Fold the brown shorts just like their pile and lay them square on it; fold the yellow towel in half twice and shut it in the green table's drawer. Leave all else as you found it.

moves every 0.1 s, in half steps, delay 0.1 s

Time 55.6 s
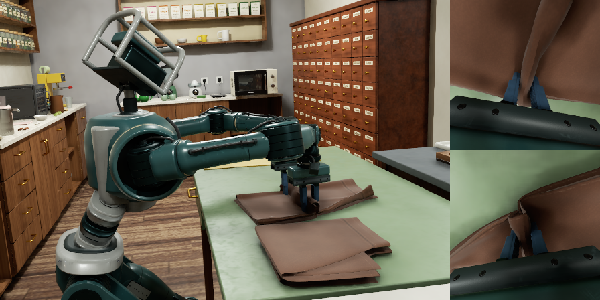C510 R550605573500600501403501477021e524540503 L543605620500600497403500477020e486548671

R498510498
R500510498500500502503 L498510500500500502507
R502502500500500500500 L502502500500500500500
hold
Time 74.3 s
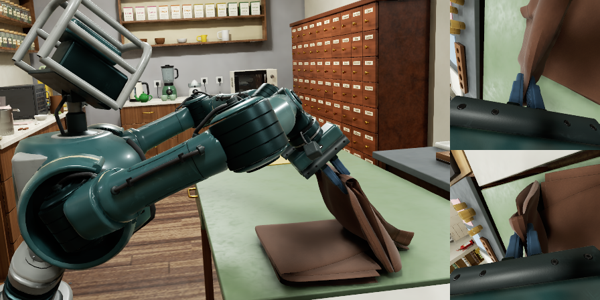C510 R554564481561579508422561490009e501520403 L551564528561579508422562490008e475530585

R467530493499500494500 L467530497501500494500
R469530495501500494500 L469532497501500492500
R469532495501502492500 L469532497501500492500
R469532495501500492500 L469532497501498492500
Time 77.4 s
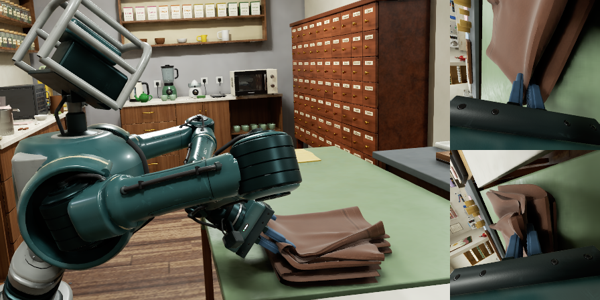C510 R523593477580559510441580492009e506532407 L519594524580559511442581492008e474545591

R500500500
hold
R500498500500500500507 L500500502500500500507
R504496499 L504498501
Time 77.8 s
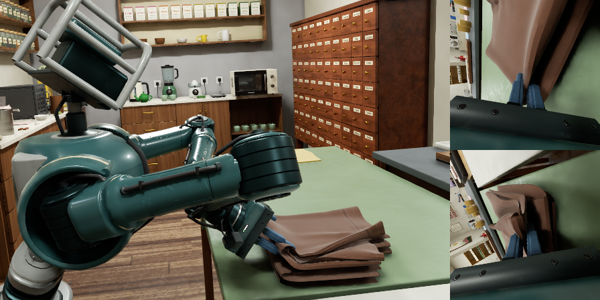C510 R523593477580559510441580492009e507532407 L519594524580559511442581492008e474546591

R506494501500500498522 L506494501500500500516
R508490501 L508488501
R506486501500500500520 L508486501500500500521
R502486502 L504486499500500502500
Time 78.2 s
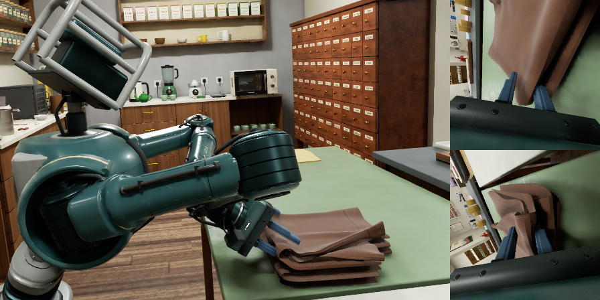C510 R525592477580559510442581492035e506531407 L521593525580559511442581492034e474545592

R498488500500500502516 L500488500501500504516
R494490499499498506500 L494490499499500506500
R488490498500498510507 L488494498497500509507
R479494497498500512500 L477496498498500512500
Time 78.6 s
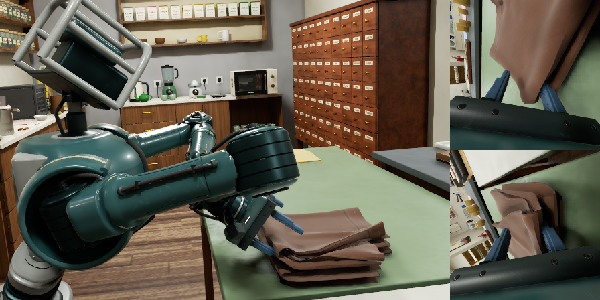C510 R524590477579561510440580492055e505529405 L521590524579561511440579492054e473543592

R471498497498500514500 L471498497499500516500
R469502497499500516500 L469500497499500516500e498484498
R469502495499500516500 L471502497499500516500
R475500496497500519500e493488495 L475502498499500518500
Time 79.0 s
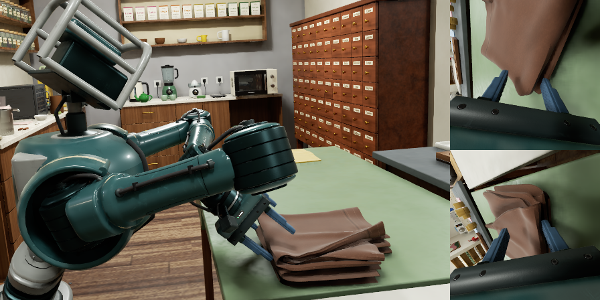C510 R518589476571570510431572491060e504528404 L514590524571570510431572490060e472541592

R484498499497500519500 L482498499499500518500
R489490498497500517500 L488488498499500516500
R489480498499500516500 L492480499499500516500
R492470499499500518500 L492470499497500519500
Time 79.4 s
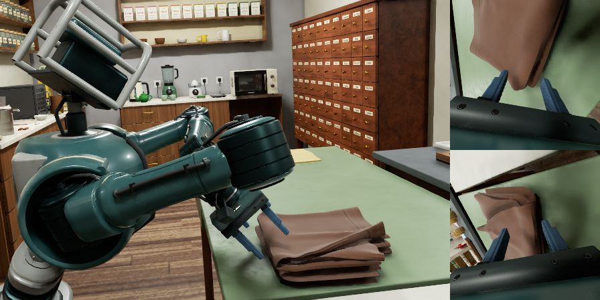C510 R514588476562578508422562489060e503526402 L511588523562578509422562490060e472539593

R494468501497500517500 L492468499497500519500
R496470501496500515500 L496470499498500514500
R498472500498500514500 L500472500498500512500
R500472498500500512500 L500472500498500512500
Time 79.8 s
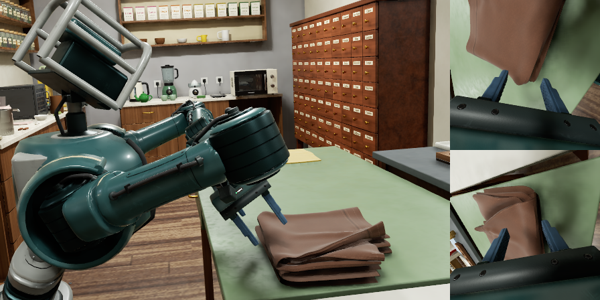C510 R513581476552585507416552488060e501523400 L510582523552585507416552488060e470535593

R502472500498500512500 L502472500500500512500
R506472501498500511500 L504472499500500512500
R506474501498500511500 L506474499498500511500
R506478501499500508500 L506478501499500508500
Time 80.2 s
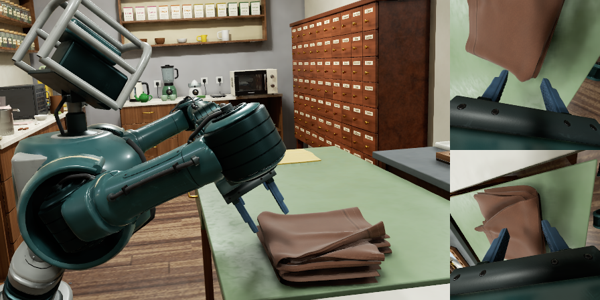C510 R514575476544589506411545488060e499521398 L510576523544590506411544488060e470532593

R504484501499500506500 L506484501499500506500
R502492500 L504492501
R502496500500500502500
hold
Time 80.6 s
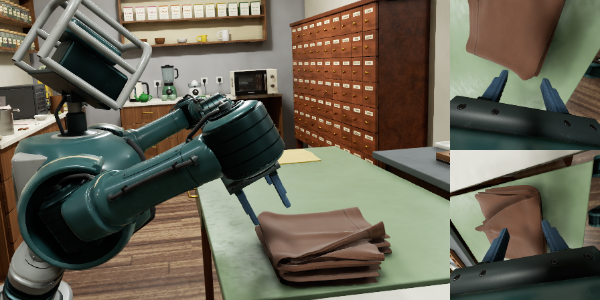C510 R515572476541591505410541487060e499520398 L511573523540591505409541488060e470531592

hold
hold
B500501500
B500502500
B500504500
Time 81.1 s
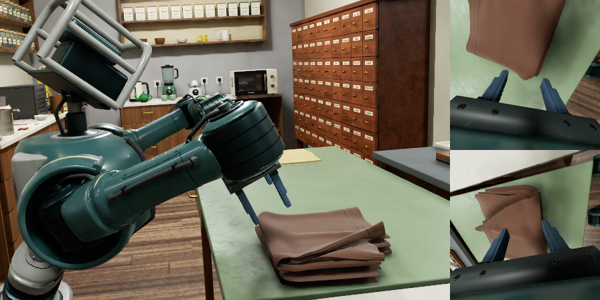C510 R515572476540591506409541488060e499521398 L511573523541591505410541488060e470531592

B500505500
B500507500
B501508500
B501510500
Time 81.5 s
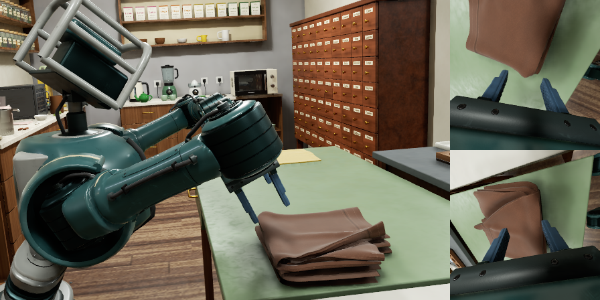C510 R514572478540591506409541488060e499521400 L511573526541591505410541488060e469531594

L500500500 B501511500
B500513500
B500514499
B501515499
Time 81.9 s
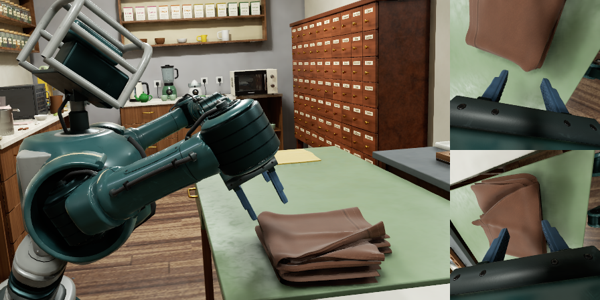C510 R514572483540591506409541488060e498521404 L510573531540591505410541488060e469531599

B501517500
B501519500
R498500502 B501520500
B501521500
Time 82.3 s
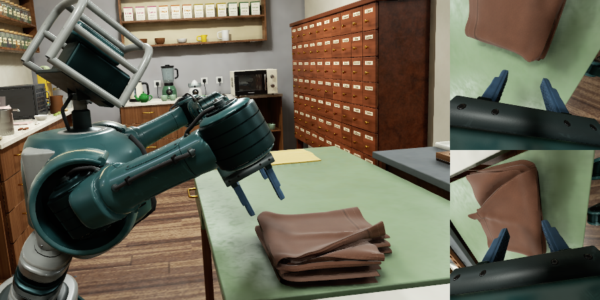C510 R513572490540591506409541488060e497521411 L509573538541591505410541488060e468531606

B501522500
R500500500 B501523499
B501525499
B501526499
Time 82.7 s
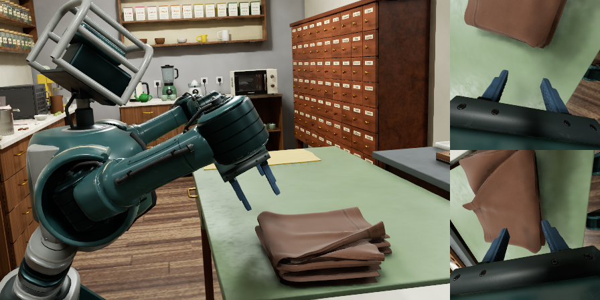C510 R512572500540591506409541488060e496521421 L508573547541591505410541488060e467531615

B501527500
B501529500
B501530500
B501531499
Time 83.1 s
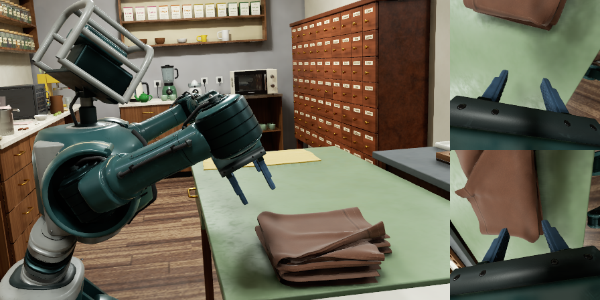C510 R511572511540591506409541488060e495521432 L507573559541591505410541488060e466531627

B502531499
B502532499
B502534500
B501535500
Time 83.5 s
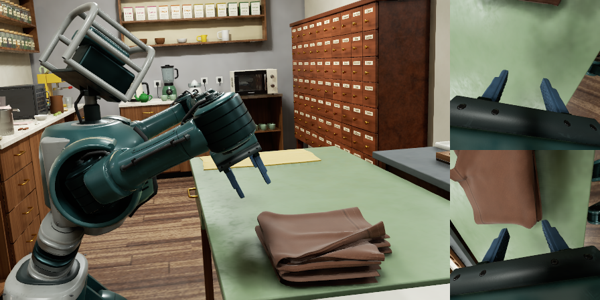C510 R509572523540591505409541488060e493521445 L506573570541591505410541488060e465531640

B501536500
B501536499
B502537499
B502538499
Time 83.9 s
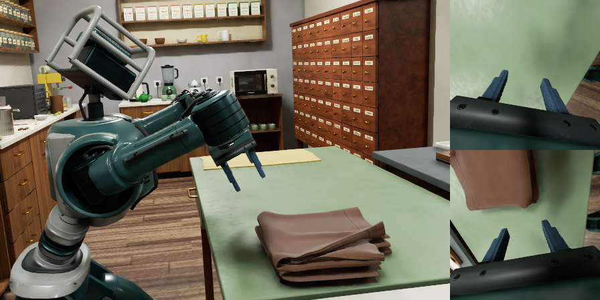C510 R507572540540591505409541488060e491521460 L504573587541591505409541488060e463531655

B502539499
B502539499
B502539500
B501540500
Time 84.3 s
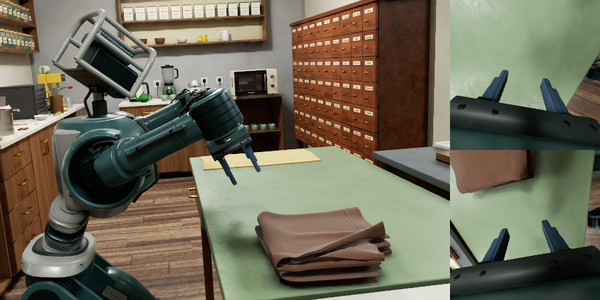C510 R506572556540591505409541489060e489521476 L503573603541591505409541488060e462531671

B501541499
B502541499
B502541499
B502542500
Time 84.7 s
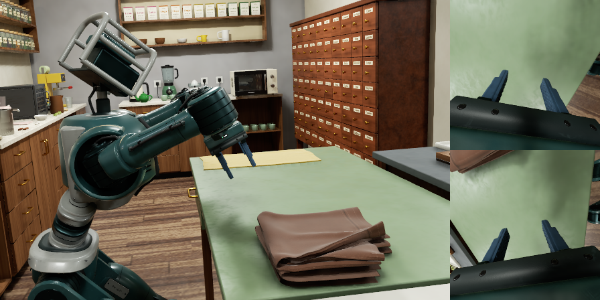C510 R504572571540591505409541489060e487521493 L501573618541591505409541489060e460531688

B502542500
B502542499
B502542499
B502543499
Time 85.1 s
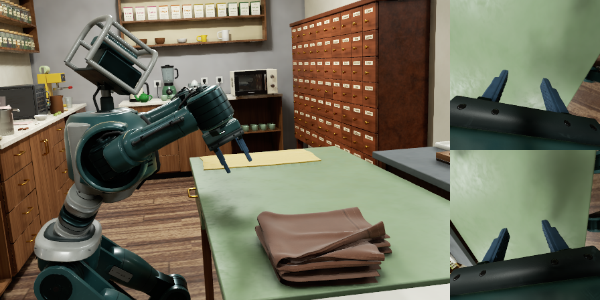C510 R502572590540591505409541489060e485521510 L499573638541591505409541489060e459531705

B502543499
B502543499
B502542500
B501542500
